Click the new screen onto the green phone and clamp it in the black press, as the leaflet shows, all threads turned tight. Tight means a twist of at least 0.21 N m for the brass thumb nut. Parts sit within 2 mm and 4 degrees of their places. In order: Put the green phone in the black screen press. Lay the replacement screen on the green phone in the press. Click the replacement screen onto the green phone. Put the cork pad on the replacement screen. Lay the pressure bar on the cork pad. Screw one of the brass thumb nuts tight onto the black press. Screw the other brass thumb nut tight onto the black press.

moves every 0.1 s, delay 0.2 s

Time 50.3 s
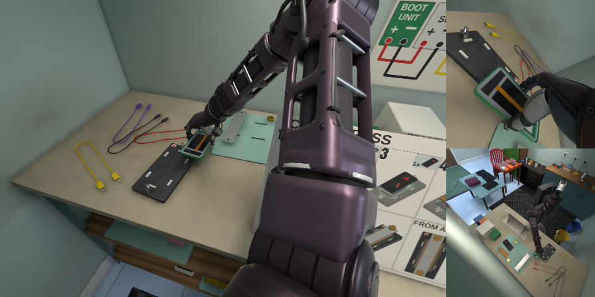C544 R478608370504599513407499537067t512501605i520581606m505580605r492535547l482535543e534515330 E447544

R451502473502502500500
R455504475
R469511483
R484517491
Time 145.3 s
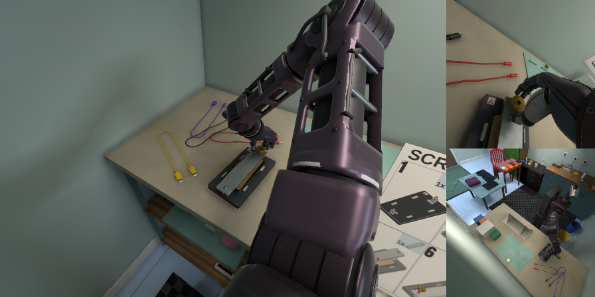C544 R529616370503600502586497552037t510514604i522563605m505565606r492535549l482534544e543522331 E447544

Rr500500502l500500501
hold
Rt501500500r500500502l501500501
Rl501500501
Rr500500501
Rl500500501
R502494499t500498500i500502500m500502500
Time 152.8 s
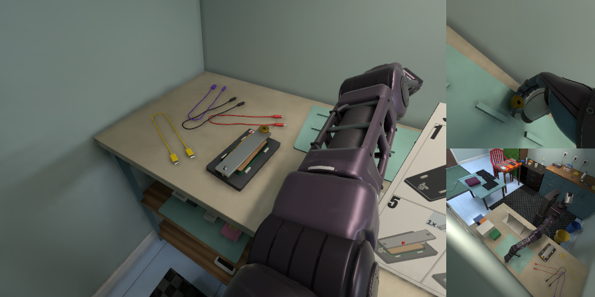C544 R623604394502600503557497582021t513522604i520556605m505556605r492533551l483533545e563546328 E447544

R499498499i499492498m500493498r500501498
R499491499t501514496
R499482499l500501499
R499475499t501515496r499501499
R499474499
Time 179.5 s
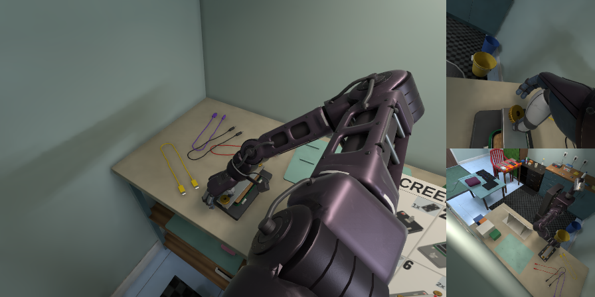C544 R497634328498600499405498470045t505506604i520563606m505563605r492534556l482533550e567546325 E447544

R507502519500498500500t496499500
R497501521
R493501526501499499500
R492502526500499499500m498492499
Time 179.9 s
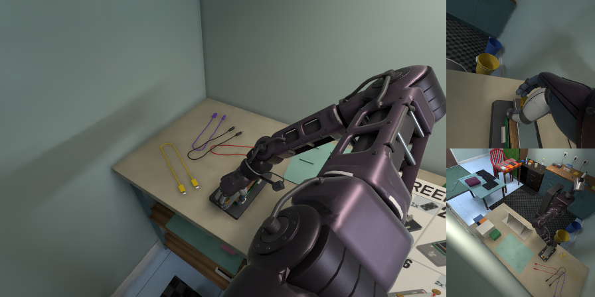C544 R505633330498600499405498468036t516517604i520563606m506567606r492534556l482533550e570544322 E447544

R488501521m499491498
R483501510501499500500i497491499
R477501493i499493499m500499500
R476501481501499500500i500499500m500502501
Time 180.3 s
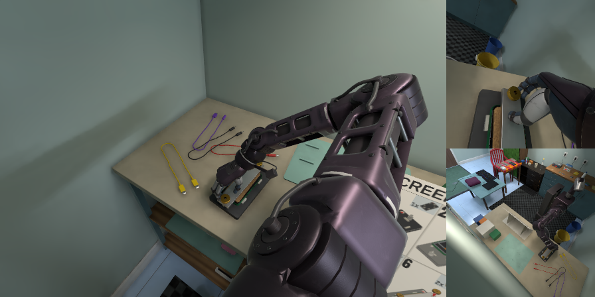C544 R502633339498600499406498466038t513516604i521568606m505563605r492534556l482533550e568548325 E447544

R487500478500499500500
R501500482500498500500
R513501490499499501500e508495493
R518502497499500502500t508504501e509494492
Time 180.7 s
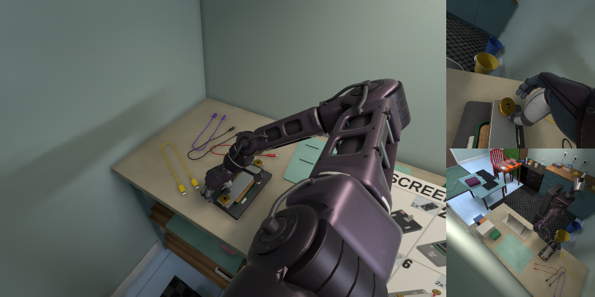C544 R494633335498600500406498465038t510513604i520563605m505563605r492534556l482533550e566551327 E447544

R513501500t509505501
R506501501t506505500
Rt501501500
Rt499499500
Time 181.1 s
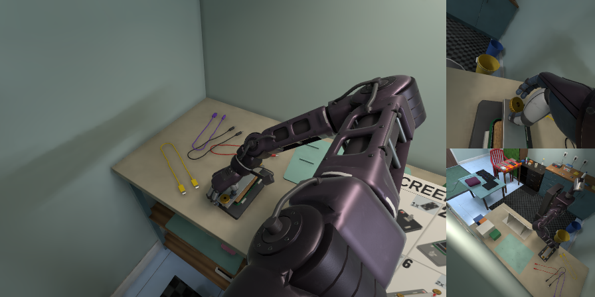C544 R499633333497600499407496464036t513515605i520563605m505564605r492534556l482533550e568548325 E447544

Rt498499500
Rt498510500i500489500m500488500
R500501500500499500500t499508499i500496499m500496499r500500499
Rt501520495i499490498m500491497r500500498l500500498
Rt503529489i498488496m500489495r500500497
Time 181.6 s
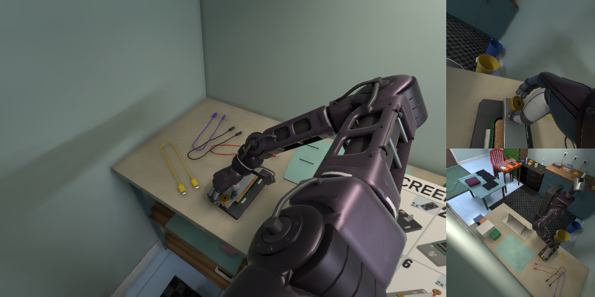C544 R500633333497600499407496464033t513517605i520562606m505562606r492534556l482533550e568548325 E447544

Rt503530487i498486495m499487494
Rt502529488i498485495m499486495r500500498l501500498
Rr500500498
Rr500500498l501500498
R498501499500504500500t502529487r500500498l500500498
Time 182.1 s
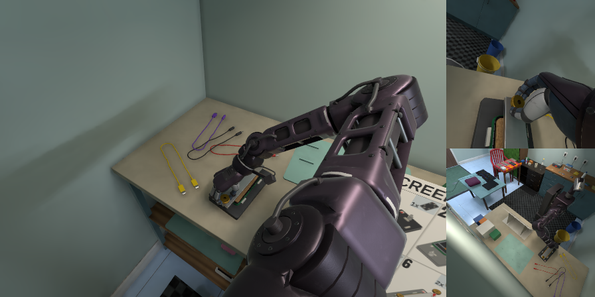C544 R500633333497600499407496463020t514523604i519556604m504556604r492534552l483533547e568548324 E447544

R498501499500510500500
R498500499500516500500r500500498l500500498
R498501499500518500500
R498501500500519500500
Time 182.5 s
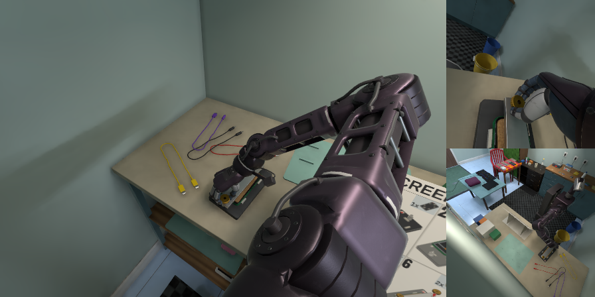C544 R500633333497600499404497471020t513523604i519555604m504555604r492534550l482533545e568548324 E447544

R499501500500519500500r500501498l500501499
R499500501500519500500
R498500501500518500500
R498500500500518500500
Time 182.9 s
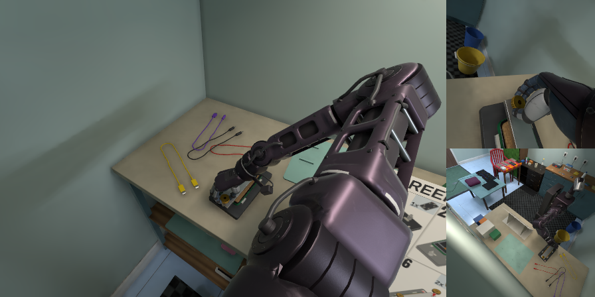C544 R500634333497600499400497495019t509524603i520555604m504556605r492534548l482533544e568544324 E447544

R497500500500518500500t509528488m500486494r499501499l500501500
R498500501501519500500
R498500501501519500500
R498501501501519500500t512529488r500501500
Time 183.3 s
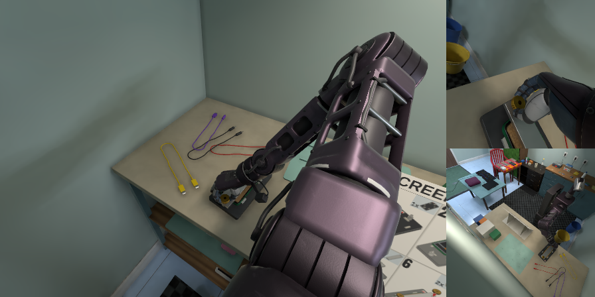C544 R500633333497600500402497519019t507524603i520554604m504556605r492535547l482534543e559534328 E447544

R499501501500519500500
R499500501500520500500
R499500501500520500500t514529487
R499501501501517500500
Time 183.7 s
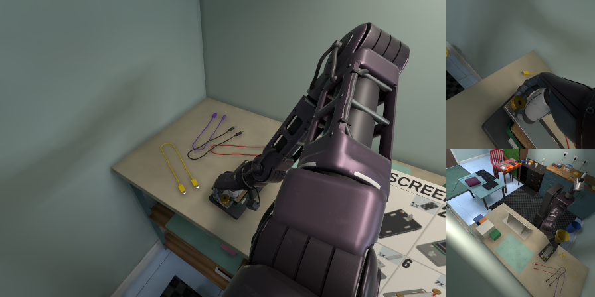C544 R500634333497600501409497542019t507524603i520554604m504556605r492536547l482535543e553532331 E447544

R499501500501510500500
Rt513530487i497485495m500490496
hold
hold
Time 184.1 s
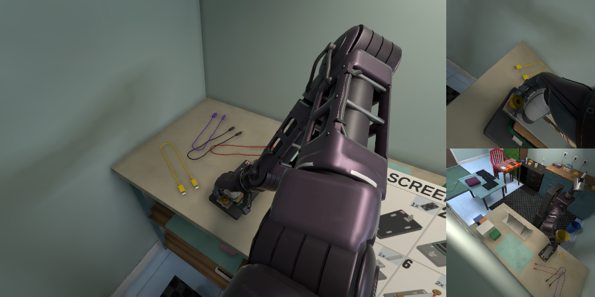C544 R500634333497600502418496558018t508524603i520556605m504553604r492536547l482535543e551533332 E447544

Rt509519494i499490497m501494497
Rt502503499i500498499m500499499
Rt500498500i501501500m500502500
Rt500496500i500504500m499503500
Rt502491500i500508500m500508500r500499501l500500501
Rt504491501i500509501m501511501r500499504l500499503
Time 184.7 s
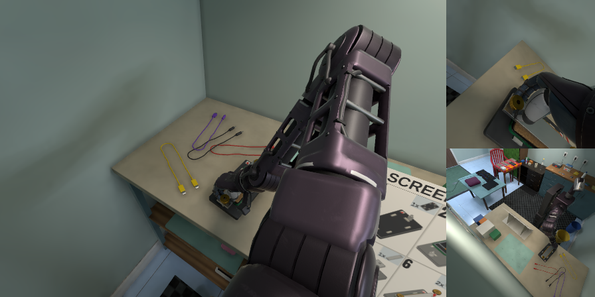C544 R500633333497600502418496558022t507522603i520557605m504555604r492536547l482535543e551533332 E447544

Rt505493501i500505501m501508501r500499503
Rt503498500m501503501r500499506l501498503
Rt502500500l501499503
Rt501501500r500499504l501499503
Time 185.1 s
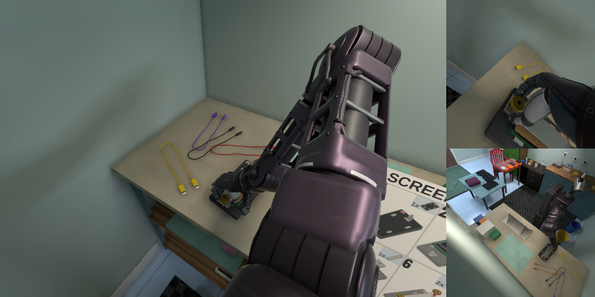C544 R500633333497600502419496558040t511513604i520565606m505565605r492535551l482534546e552533332 E447544

Rr500500502
hold
Rl500500501
Rt500502500i500498499m500498500
R499500499500491500500t500506499i500496499
R499500499500479500500t500502500i500498500
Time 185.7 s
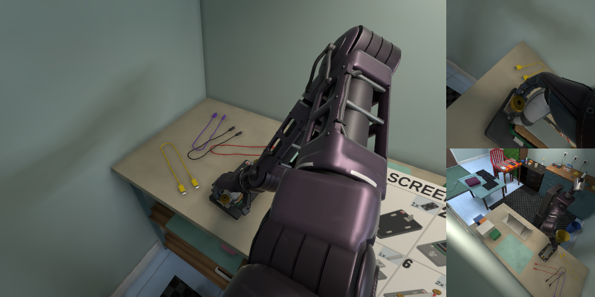C544 R500633333497600502419496558038t513514604i520565606m505564605r492534555l482533549e552533332 E447544

R499500500500470500500t500508499i500496500m500497499
R499501500500466500500t500499500i500501500m501500500e521505490
R501501500500468500500i500501500m500501500
R501501501500475499500t500497501
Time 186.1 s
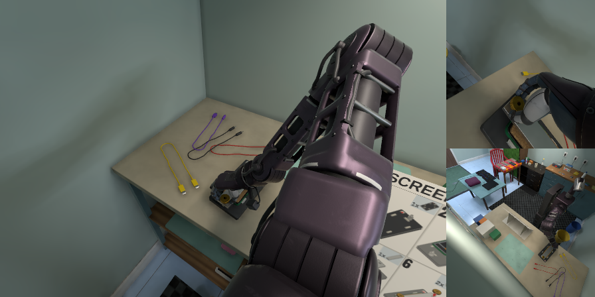C544 R500633333496600501406496533030t513519604i520561605m505561605r492534555l482533550e554532330 E447544

R501501501500482499500
R499501500500485499500
R498501499500486500500
R498501499500486500500
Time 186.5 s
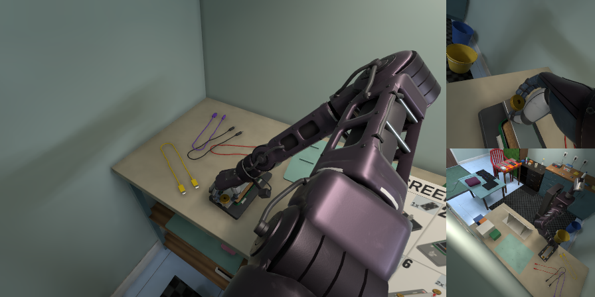C544 R500633334497600500400497501034t513516605i520562605m505563605r492534555l482533550e566540325 E447544

R498501500500486500500
R498501500500481500500t499500499
R498501500500478501500
R499501500500483501500t498500499
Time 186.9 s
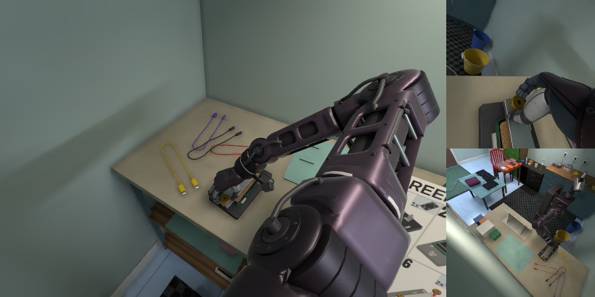C544 R500633333497600499402497482034t514516605i520562605m505563605r492534555l482533550e569546323 E447544

hold
R499500500500498500500t499500500
hold
Rt500500501
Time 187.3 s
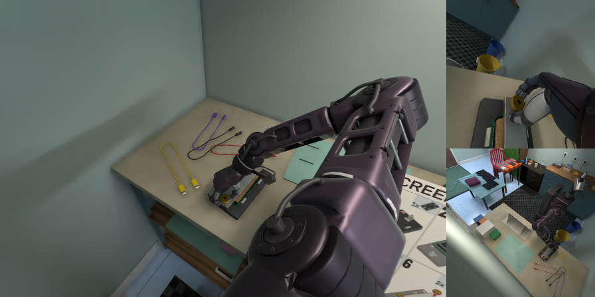C544 R500633333497600499407497464034t512516604i520562605m505563605r492534555l482533550e569549324 E447544

R499501499
Rt501510500i500490500m500490500
Rt501507499i500496500m500497500
Rt502518496i499491498m500492498r500500498l500501498
Rt503527490i498488496m500489495l500500498
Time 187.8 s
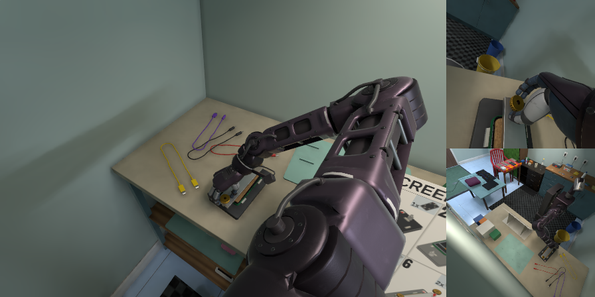C544 R500633333497600499407496463032t512517605i520561605m505562605r492534555l482533550e569549324 E447544

Rt503530487i498485495m500487494r500500497
Rt503530488i498485495m500487495l501500498
Ri498484495r500500498
Rr500500498l501501498
R499501499500504500500t503530487i498485495r500500498l500500498
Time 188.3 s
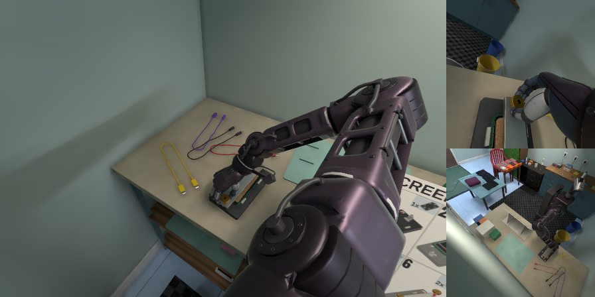C544 R500633333497600499407497463020t513523604i520556605m505555604r492534552l482533547e569549324 E447544

R499501499500510500500
R499501499500515500500r500500498l500500498
R499501499500518500500
R499501500500519500500
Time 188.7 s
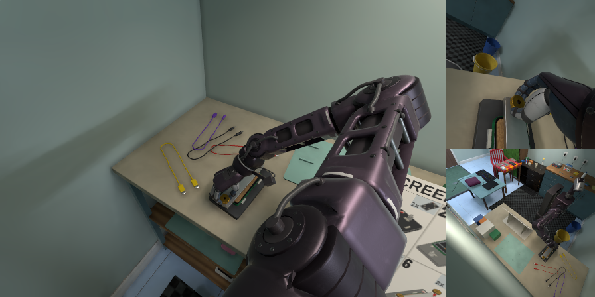C544 R500633333497600499404497471020t511523604i520555605m506555604r492534550l482533545e569548324 E447544

R499501500500519500500t507527489i498487496m499488495r500501498l500501499
R500501501501518500500t509530487i498486495m499487494
R499500502501515500500t511529487m498486494
R499500501500513500500t512529487r499501499l500501499e473472513
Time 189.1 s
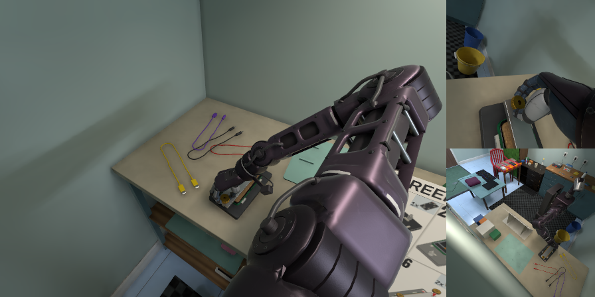C544 R500633333497600499400497496019t507524604i521555605m506556604r492534548l482534544e569544324 E447544

R498500499499513500500
R498500497499515500500t511526490m500491497
R498501497500517500500t512528487i496484494m501490496r500501499
R498501498501519500500t513529487
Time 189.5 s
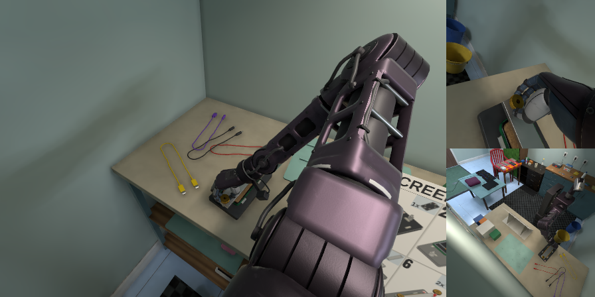C544 R500633333496600500401497514017t508525603i522555605m504553603r491535547l482535543e560535327 E447544

R499501498500519500500t514529487
R499500498500519499500t516530487
R499500497500519499500e485497506
R498500496500519499500t517529487m499492497
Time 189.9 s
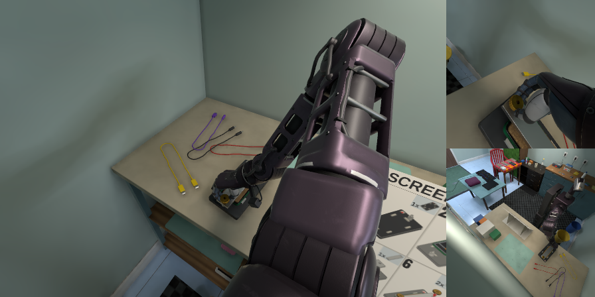C544 R500633334496600501407496537016t506525603i520555605m505552603r491536547l482535542e551531331 E447544

R498500495500516500500
R498500495500510500500
Rt520527487m500495498
hold
